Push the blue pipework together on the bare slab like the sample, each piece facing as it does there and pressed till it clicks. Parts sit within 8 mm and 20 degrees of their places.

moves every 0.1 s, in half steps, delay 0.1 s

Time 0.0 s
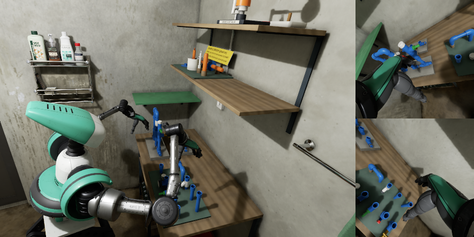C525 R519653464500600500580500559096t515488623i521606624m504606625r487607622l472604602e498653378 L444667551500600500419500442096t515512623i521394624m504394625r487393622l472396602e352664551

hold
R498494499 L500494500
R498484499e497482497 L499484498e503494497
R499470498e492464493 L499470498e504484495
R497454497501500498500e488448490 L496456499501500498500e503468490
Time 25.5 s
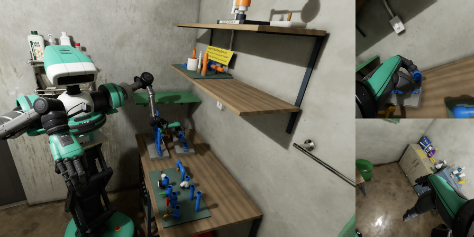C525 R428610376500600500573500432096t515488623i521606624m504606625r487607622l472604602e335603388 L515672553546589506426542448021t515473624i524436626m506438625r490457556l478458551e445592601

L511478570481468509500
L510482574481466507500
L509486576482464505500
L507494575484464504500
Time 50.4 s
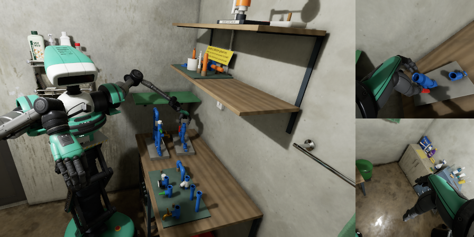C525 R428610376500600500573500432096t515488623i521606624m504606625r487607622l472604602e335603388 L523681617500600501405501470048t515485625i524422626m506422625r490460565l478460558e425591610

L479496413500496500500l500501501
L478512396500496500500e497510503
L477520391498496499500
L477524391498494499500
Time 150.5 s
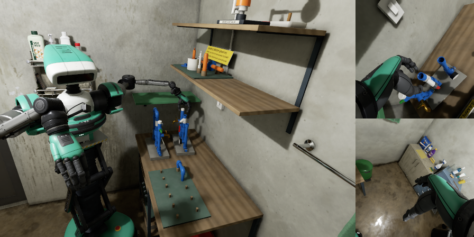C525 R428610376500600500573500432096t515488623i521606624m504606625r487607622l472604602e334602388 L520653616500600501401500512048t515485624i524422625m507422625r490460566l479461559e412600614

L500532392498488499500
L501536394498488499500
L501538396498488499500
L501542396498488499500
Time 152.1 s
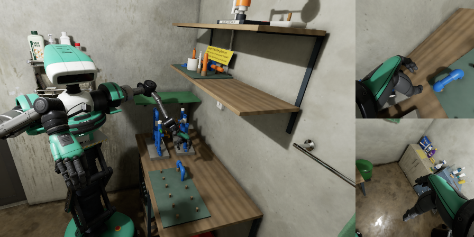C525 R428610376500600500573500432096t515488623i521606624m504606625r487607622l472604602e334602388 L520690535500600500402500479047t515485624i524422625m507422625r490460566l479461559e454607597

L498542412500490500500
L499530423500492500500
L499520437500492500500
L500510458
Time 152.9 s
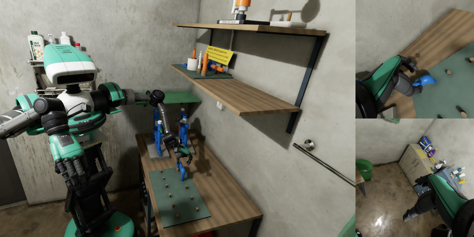C525 R428610376500600500573500432096t515488623i521606624m504606625r487607622l472604602e334602388 L520701512500600500405500470047t515485624i524422625m507422625r490460566l479461559e469616577

hold
hold
L499516496t500495500i500505500m500505500e505502491
L498534493e509504482
L498546493i500505500m500505500
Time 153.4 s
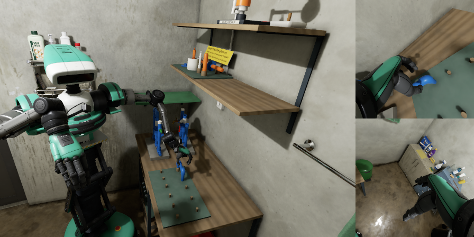C525 R428610376500600500573500432096t515488623i521606624m504606625r487607622l472604602e334602388 L520702512500600500405500470045t515483624i524424625m507423625r490460566l479461559e469616577

L499544496t499496500i500505500m500505500
L498536499i500505500m500505500
L498524499t500496500i500505500m500505500
Lt500496500i500505500m500505500
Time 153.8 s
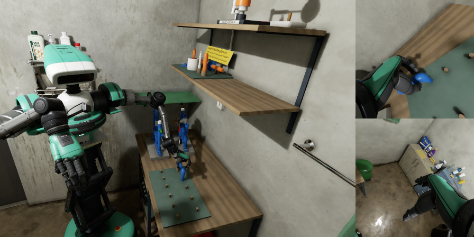C525 R428610376500600500573500432096t515488623i521606624m504606625r487607622l472604602e334602388 L520710511500600500405500470033t515478624i524431625m507430625r490460566l479461559e471619573

Lt500496500i500506500m500505500
L500500500t500495500i499500500m500505500
L500500500t500497499i499503499m500501499
Lt501489497i499506498m500504498r500499498l500500498
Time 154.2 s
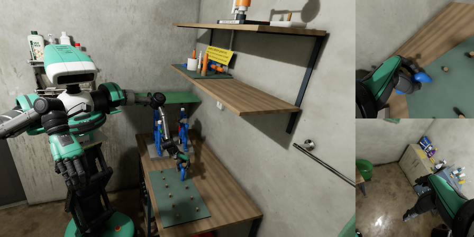C525 R428610376500600500573500432096t515488623i521606624m504606625r487607622l472604602e334602388 L520712511500600500405500470026t515476625i524434626m507435626r490460566l479461559e471619573

Lt502482495i499510497m499508497r500500497
Lt502480494i498511497m499509496r500500497l501500497
Li498512497r500500497
Lr500500497l501500498
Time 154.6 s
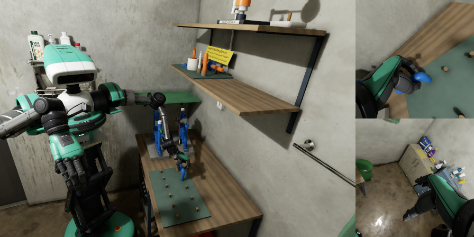C525 R428610376500600500573500432096t515488623i521606624m504606625r487607622l472604602e334602388 L520712511500600500405500470023t515474624i524434625m506436625r490460563l479461557e471619573

Lr500500497l500500498
Lr500500497l500500498
L500490500
L500474500r500499497l500499498
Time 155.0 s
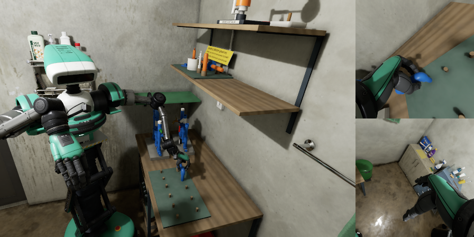C525 R428610376500600500573500432096t515488623i521606624m504606625r487607622l472604602e334602388 L520712511500600500405500470023t515474624i524435626m506436625r491460559l479461554e471619573

L500448500
L499426502
L497410510t501481495m500508497r499499499l500499499
L493400523502502501500
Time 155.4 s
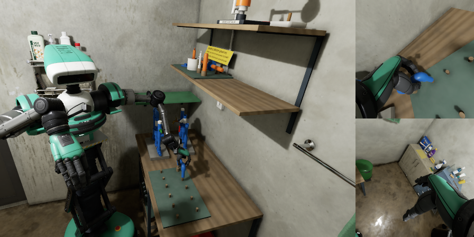C525 R428610376500600500573500432096t515488623i521606624m504606625r487607622l472604602e334602388 L520701511500600500405500470023t515474624i524435626m506436625r491459557l479459552e470617576

L490402543502504501500
L489410561502504501500r500499499l500499499
L488422578502504501500
L488430586503504503500
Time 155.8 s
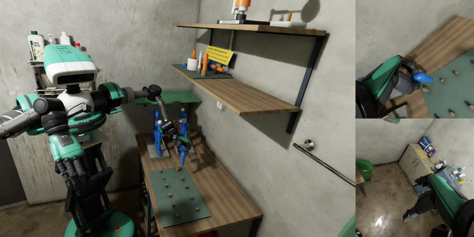C525 R428610376500600500573500432096t515488623i521606624m504606625r487607622l472604602e334602388 L518682520500600501404500472023t514474624i524435626m506436625r490458556l478458551e463610587

L490436591
L491442595502504501500t503480495r500499500e422478561
L495446596502504501500e416484559
L499446598502504501500e420488548
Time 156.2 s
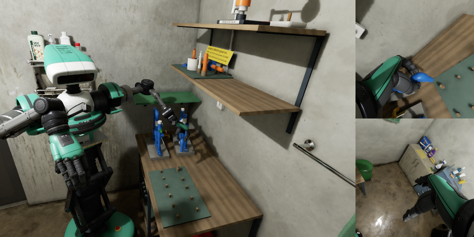C525 R428610376500600500573500432096t515488623i521606624m504606625r487607622l472604602e334602388 L516670539500600502403500475023t514474624i524435626m506436625r490457556l478458551e448604601

L505446599502504501500e422488540
L507448600504504501500e428490531
L511450599
L516448596502504501500
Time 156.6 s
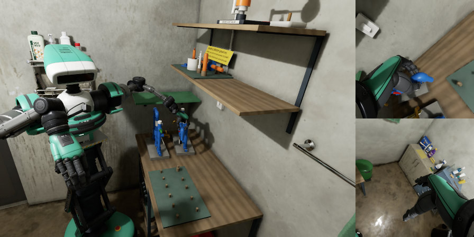C525 R428610376500600500573500432096t515488623i521606624m504606625r487607622l472604602e334602388 L517659559499600504403500478023t514474624i524435626m506436625r490457556l478458551e432602610

L522446596502504501500
L525446595504504501500t504480494
L529450594e484502504
L533452595502504501500e493508502
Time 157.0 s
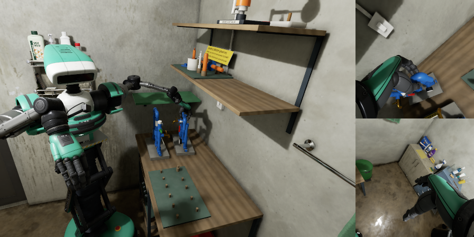C525 R428610376500600500573500432096t515488623i521606624m504606625r487607622l472604602e334602388 L521649578499600505402500480023t514474624i524435626m506436625r490457556l478458551e423601613

L536458592502504499500
L538466584
L534480570504502501500
L527490558
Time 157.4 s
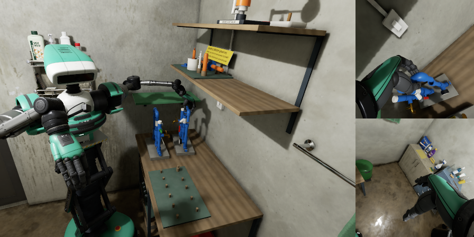C525 R428610376500600500573500432096t515488623i521606624m504606625r487607622l472604602e334602388 L529641598499600506402500482023t515474624i524435626m506436625r490457556l478458551e424601612

L518496539502502499500
hold
L501500502
L498498499
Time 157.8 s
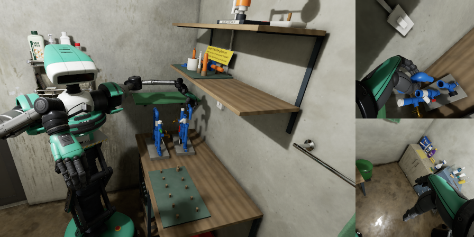C525 R428610376500600500573500432096t515488623i521606624m504606625r487607622l472604602e334602388 L532641603499600507401500483023t515474624i524435626m506436625r490457556l478458551e425601612

hold
hold
hold
L491504489
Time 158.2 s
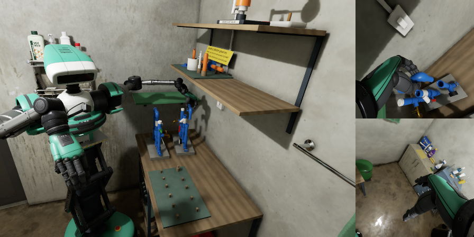C525 R428610376500600500573500432096t515488623i521606624m504606625r487607622l472604602e334602388 L532641603499600507401500483023t515474624i524435626m506436625r490457556l478458551e425601612

L481508480501498502500
L476514474
L478516477501498502500
L485518485
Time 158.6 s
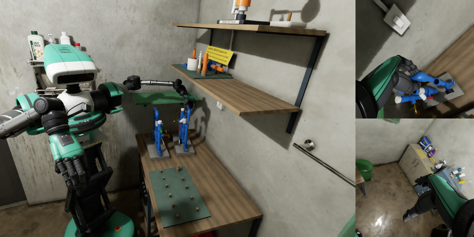C525 R428610376500600500573500432096t515488623i521606624m504606625r487607622l472604602e334602388 L528643599498600508402500482023t515474624i524435626m506436625r490457556l478458551e423601613

L494518492
L499520498
L500524500
L500530500
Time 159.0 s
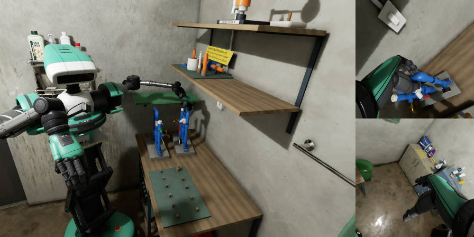C525 R428610376500600500573500432096t515488623i521606624m504606625r487607622l472604602e334602388 L527647597498600508402499482023t515474624i524435626m506436625r490457556l478458551e422601613

L500532500
L498522499
hold
hold
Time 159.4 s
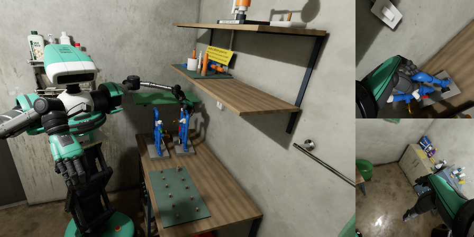C525 R428610376500600500573500432096t515488623i521606624m504606625r487607622l472604602e334602388 L527653597498600508402499482023t515474624i524435626m506436625r490457556l478458551e422601613

L500498500
hold
L500500500t501490498i499506499m500504499
L500502500t500499500i500501500m500501500
L500500500498500499500t500501500i500499500m500499500
L498496501494500498500t500501500i500498500m500498500
L498494501492500498500t500501500i500498500m500498500e493512502
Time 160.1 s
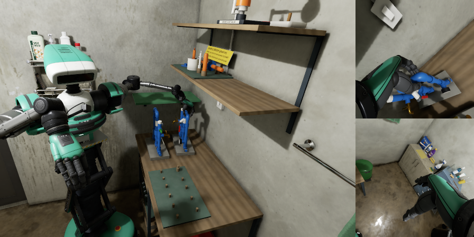C525 R428610376500600500573500432096t515488623i521606624m504606625r487607622l472604602e334602388 L527653597498600507402499482026t514476625i524434626m506435626r490457556l478458551e422601613

Lt500502500i500497500m500497500
hold
Lt501500500r500502503l501502502
Lr500502506l500501503
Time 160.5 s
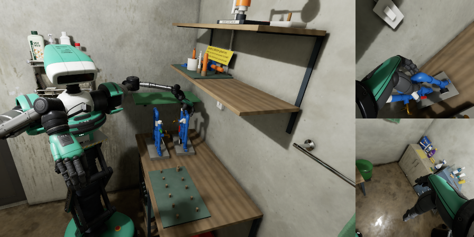C525 R428610376500600500573500432096t515488623i521606624m504606625r487607622l472604602e334602388 L527652597499600504402500482031t514477625i524430626m506431626r490457556l478458551e421603613

Lt501495500i500505500m500504500r500502509l501503508
L499498502496500499500t500493500i500508500m500506500
L499496502492500498500i500508500m500506500
Lt500497499i499504499m500501499
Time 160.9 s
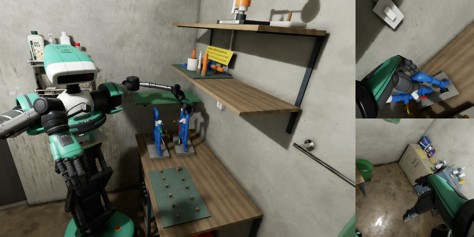C525 R428610376500600500573500432096t515488623i521606624m504606625r487607622l472604602e334602388 L527652597499600503402500482026t515474625i524433626m506434626r490460565l479461558e420603613

Lt501489497i499506498m500503498r500500499l500499499
Lt502481495i498509497m500507497r500500497l500500498
Lt502477493i498511496m499509496l501500497
Li498512496r500500497l501500497
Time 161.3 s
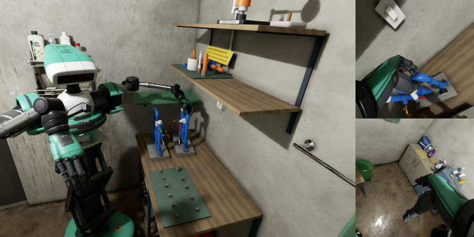C525 R428610376500600500573500432096t515488623i521606624m504606625r487607622l472604602e334602388 L527652598500600500402500482023t515473625i524435626m507435625r490460564l479461558e420603613

Lt502478493i498513496m499509497r500500497
Lm500509497r500500497l500500498
Lr500500497l500500498
hold
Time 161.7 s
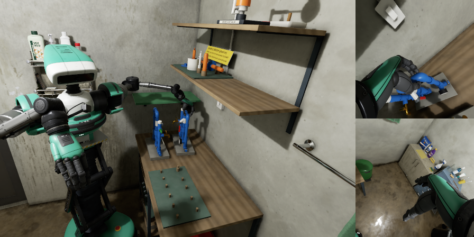C525 R428610376500600500573500432096t515488623i521606624m504606625r487607622l472604602e334602388 L527652598500600501402500482022t515473624i524435626m506436625r490460560l479461555e420603613

L498502499t504467488i497519494m500515494r500499498l500499498
L498508501t505457479i497524490m499520490
L498516501499500502500t506456478i497525490m499520490r499499498l500499499
L498524501t506456478m499520490l500499499
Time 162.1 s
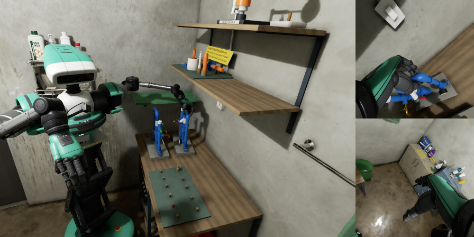C525 R428610376500600500573500432096t515488623i521606624m504606625r487607622l472604602e334602388 L526652598500600500402500482021t515472624i527436626m506437625r490459558l479460552e420603613

L499530502499500504500r499499499
L501538502m498521490r500499499l500499499
L501540502
hold
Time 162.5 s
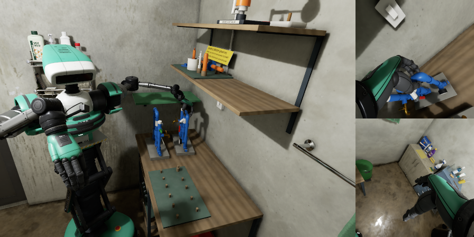C525 R427610375500600500573500432096t515488623i521606624m504606625r487607622l472604602e334602388 L526653598500600500402500481020t516472624i528436626m503438624r490458557l478459551e420603613

hold
hold
L499512502t504465486i494518494m504515493r500499499
L500492500501500502500t501488497i498506498m502505498r500499500
L500490500t500501500i501500500m499500500r500501500
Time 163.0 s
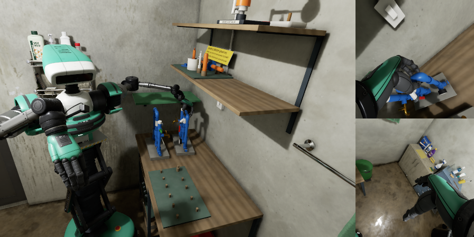C525 R427610375500600500573500432096t515488623i521606624m504606625r487607622l472604602e334602388 L526653597499600500402499482020t515472624i526435626m503438625r490458556l478459551e420603613

L498490499t500501500i501500500m498499500r500501500
Lt500501500i501498500m499498500
L496494499501500498500t500501499m499498499
Lt500505500i500494499m499494500r500500502l500501501
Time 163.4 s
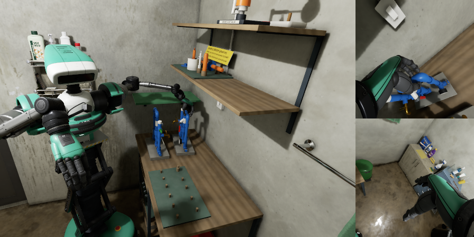C525 R428610376500600500573500432096t515488623i521606624m504606625r487607622l472604602e334602388 L526651598499600500402499481024t516474625i528434626m501437625r490458556l478459551e420603613

Lt500507500i498492499m502490501r500501504l501503503
Li497493500l501502505
L502500501t500502500i497497500m503495501r500501506
L500492500m503498500l500500503
